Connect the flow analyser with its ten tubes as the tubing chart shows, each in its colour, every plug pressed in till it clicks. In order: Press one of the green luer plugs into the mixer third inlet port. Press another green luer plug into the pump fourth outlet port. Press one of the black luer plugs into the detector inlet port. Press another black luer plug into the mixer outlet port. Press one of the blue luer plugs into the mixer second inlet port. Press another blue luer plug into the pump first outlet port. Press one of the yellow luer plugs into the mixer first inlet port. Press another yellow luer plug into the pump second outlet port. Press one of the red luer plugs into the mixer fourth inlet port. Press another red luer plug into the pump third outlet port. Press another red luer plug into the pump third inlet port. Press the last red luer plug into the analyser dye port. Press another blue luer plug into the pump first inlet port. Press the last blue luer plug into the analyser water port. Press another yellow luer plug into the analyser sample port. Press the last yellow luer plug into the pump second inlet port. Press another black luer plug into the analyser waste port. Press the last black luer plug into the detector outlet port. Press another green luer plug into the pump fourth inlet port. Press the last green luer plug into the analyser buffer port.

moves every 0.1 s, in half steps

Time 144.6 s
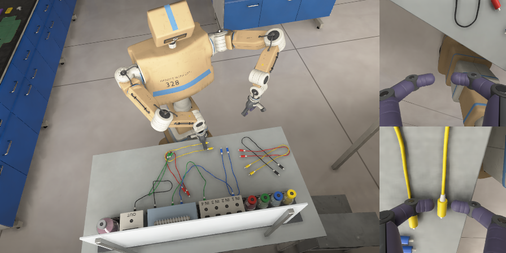C556 R498830436514599502486500599022t500480630i500519630e448729416 L565787462491599510424500435021t500519630i500481631e590690498

hold
Rt500505500i500495500
hold
Ri500495500
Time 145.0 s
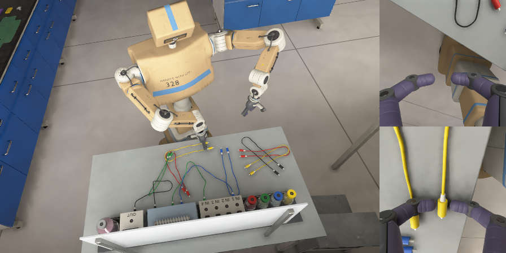C556 R498830436514599502486500599016t500484630i500516630e448729416 L565787462491599510424500436021t500519630i500481631e590690498

Rt500503500i500495500
Rt500503500i500495500
Ri500495500
Rt500503498i500493497
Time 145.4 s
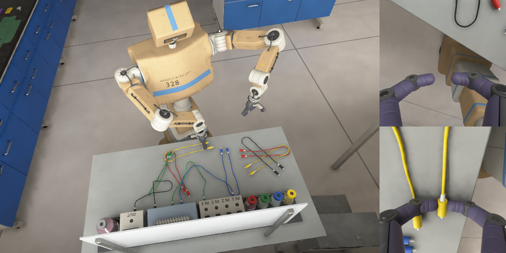C556 R498830436514599502486500599010t500486630i500513631e448729416 L565787462491599510424500436021t500519630i500481631e590690498

Rt500511493i500481488
Rt500519487i500472478
Rt500520485i500471475
Rt500520486i500471477
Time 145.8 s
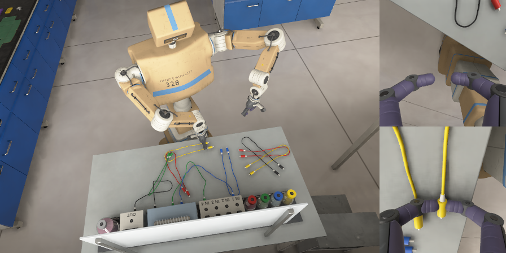C556 R498830436514599502486500599006t500488629i500511630e448729416 L565787462491599510424500435021t500519630i500481631e590690498

hold
hold
R497468500
R497434500501500498500
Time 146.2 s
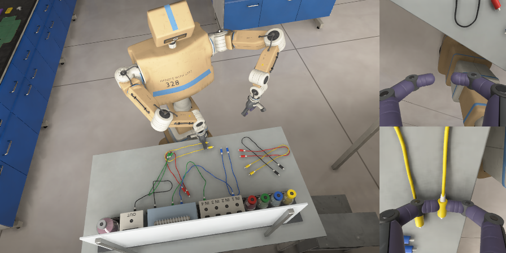C556 R498828436514599502486500599006t500488629i500511630e448728415 L565787462491599510424500436021t500519630i500481631e590690498

R495404496508498499500
R490384490515498497500
R484372485518500497500
R479368481518504497500e447420460
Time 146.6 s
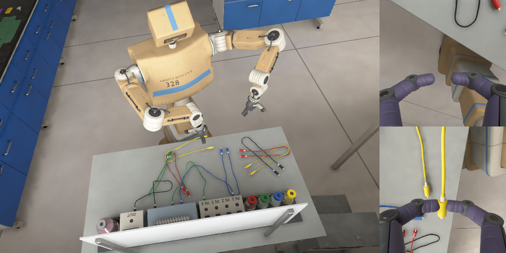C556 R497804434516598510486492599006t500488629i500511630e440713407 L565787462491599510424500435021t500519630i500481631e590690498

R478370480517508495500e442422469
R476368478517512495500
R476368476518516494500
R474368474519518492500
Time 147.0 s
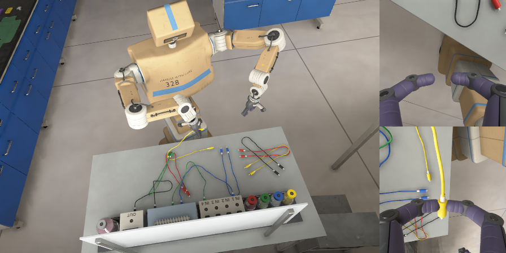C556 R493776429522595520494481598006t500488629i500511630e426698400 L565787462491599510424500435021t500519630i500481631e590690498

R470372476519520492500
R466370475520524491500
R462372474523526490500
R459374475524528489500e417464505
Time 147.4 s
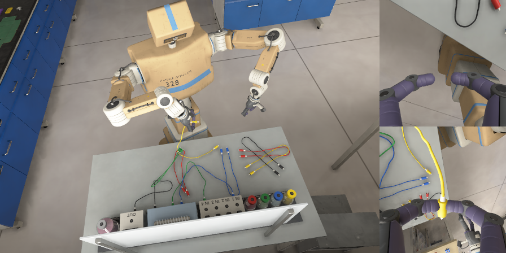C556 R486748423533590528509467594006t500488629i500511630e408688399 L565787462491599510424500435021t500519630i500481631e590690498

R459380475523528487500e416468509
R457386476521526486500
R462404480518522487500
R465416483516520487500
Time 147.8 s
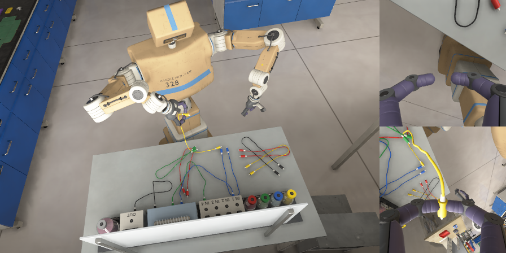C556 R478725418548581533523452585006t500488629i500511630e391683401 L565787462491599510424500435021t500519630i500481631e590690498

R464410481517522485500
R458394479518524481500e433482526
R453384478519524477500e432482530
R452378480517524475500
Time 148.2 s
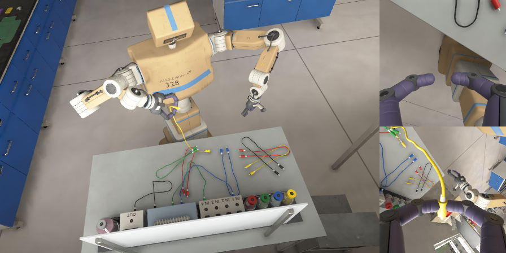C556 R470703413565569532529439573006t500488629i500511630e376680406 L565787462491599510424500435021t500519630i500481631e590690498

R457378481514522473500
R459376480511520470500
R461378482508518468500
R464382484506516467500
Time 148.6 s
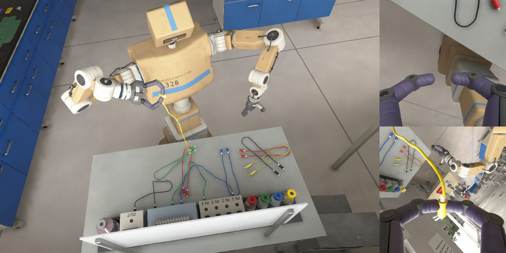C556 R461676408582550526525427563006t500488629i500511630e367679411 L565787462491599510424500435021t500519630i500481631e590690498

R470402489502512471500
R478424493499508479500
R488456496500504487500
hold
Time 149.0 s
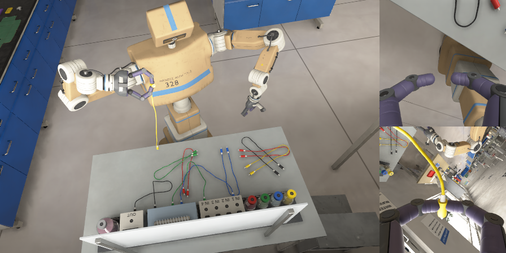C556 R456659405591536521517422561006t500488629i500511630e365678413 L565787462491599510424500435021t500519630i500481631e590690498

hold
hold
hold
hold
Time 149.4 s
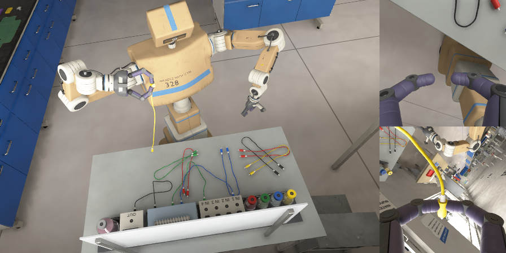C556 R456659405591536521517422561006t500488629i500511630e365678413 L565787462491599510424500436021t500519630i500481631e590690498

R501498506
R501498508
hold
hold
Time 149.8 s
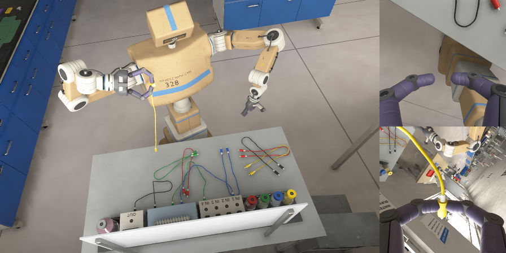C556 R456659405591536521517422561006t500488629i500511630e364679413 L565787462491599510424500436021t500519630i500481631e590690498

hold
hold
hold
hold
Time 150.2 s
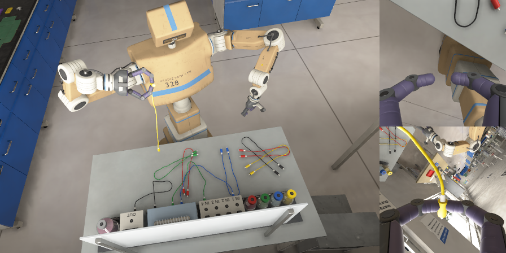C556 R456659405591536521517422561006t500488629i500511630e364679413 L565787462491599510424500435021t500519630i500481631e590690498

hold
hold
hold
hold
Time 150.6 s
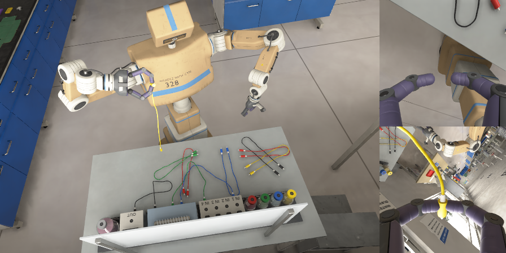C556 R456659405591536521517422561006t500488629i500511630e364679413 L565787462491599510424500436021t500519630i500481631e590690498

hold
hold
hold
hold
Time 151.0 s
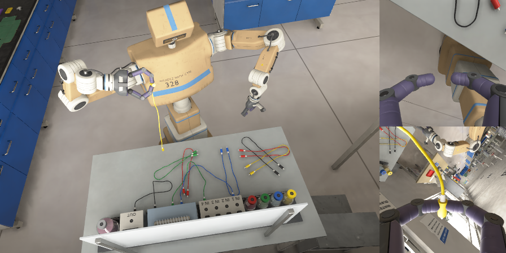C556 R456659405591536521517422561006t500488629i500511630e364679413 L565787462491599510424500436021t500519630i500481631e590690498

hold
hold
hold
hold
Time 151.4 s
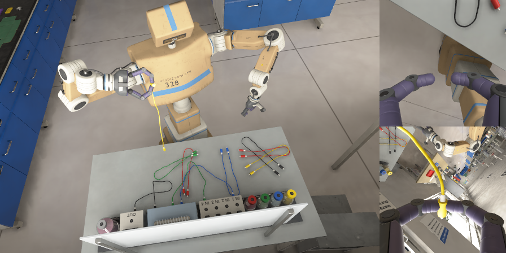C556 R456659405591536521517422561006t500488629i500511630e364679413 L565787462491599510424500436021t500519630i500481631e590690498

hold
hold
hold
hold
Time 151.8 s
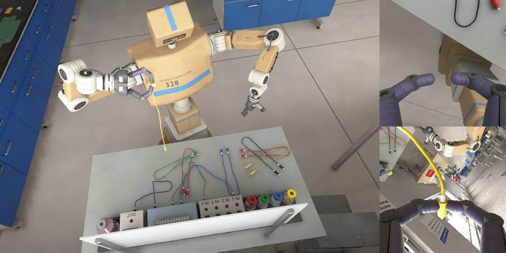C556 R456659405591536521517422561006t500488629i500511630e364679413 L565787462491599510424500436021t500519630i500481631e590690498

hold
hold
hold
hold
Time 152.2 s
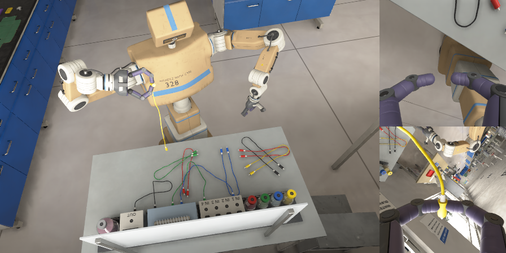C556 R456659405591536521517422561006t500488629i500511630e364679413 L565787462491599510424500436021t500519630i500481631e590690498

hold
hold
hold
hold
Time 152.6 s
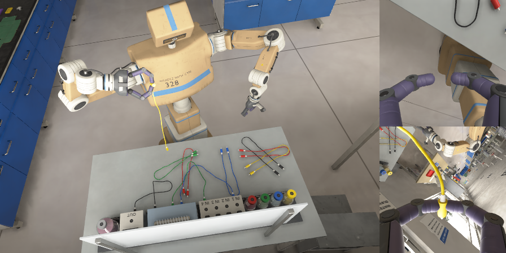C556 R456659405591536521517422561006t500488629i500511630e364679413 L565787462491599510424500436021t500519630i500481631e590690498

hold
hold
hold
hold
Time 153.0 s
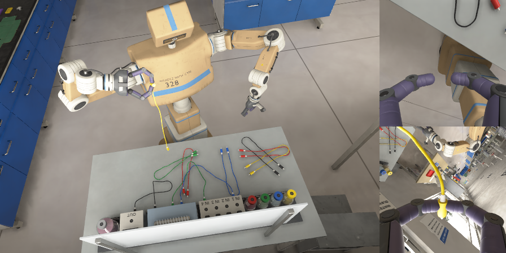C556 R456659405591536521517422561006t500488629i500511630e364679413 L565787462491599510424500436021t500519630i500481631e590690498

hold
hold
hold
hold
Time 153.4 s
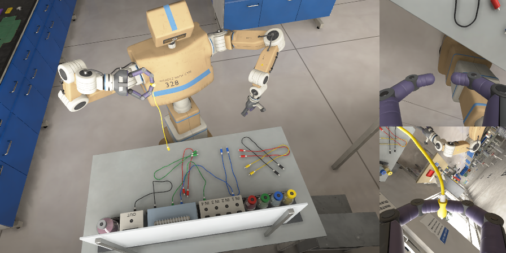C556 R456659405591536521517422561006t500488629i500511630e364679413 L565787462491599510424500435021t500519630i500481631e590690498

hold
hold
hold
hold
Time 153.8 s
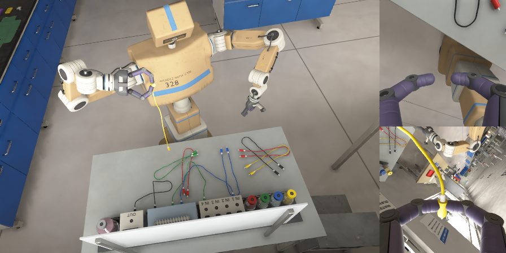C556 R456659405591536521517422561006t500488629i500511630e364679413 L565787462491599510424500436021t500519630i500481631e590690498

hold
hold
hold
hold
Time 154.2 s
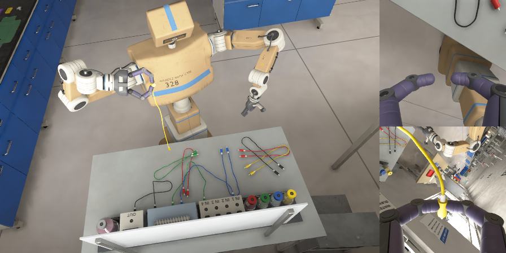C556 R456659405591536521517422561006t500488629i500511630e364679413 L565787462491599510424500436021t500519630i500481631e590690498

hold
hold
hold
hold
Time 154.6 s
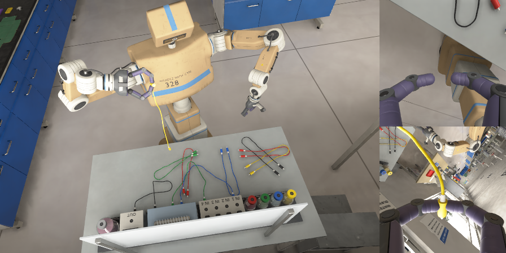C556 R456659405591536521517422561006t500488629i500511630e364679413 L565787462491599510424500436021t500519630i500481631e590690498

hold
B502501501
B508503506
B517506513
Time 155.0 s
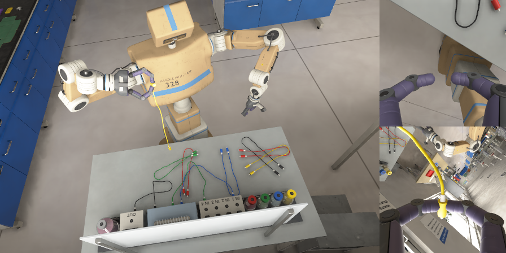C556 R457659405591535521516422561006t500488629i500511630e366679411 L566786462491599510424500435021t500519630i500481631e591690498

B525510519
B531513524
B536515528
B538515529
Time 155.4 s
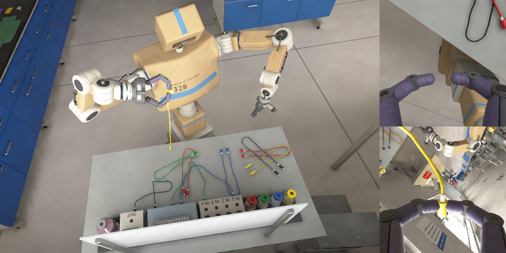C556 R476660395589536528512422562006t500488629i500511630e384678396 L580787460490599510429500430021t500519630i500481631e602690498

B537515528
R494496508 B535514526
B529511522
B522509517
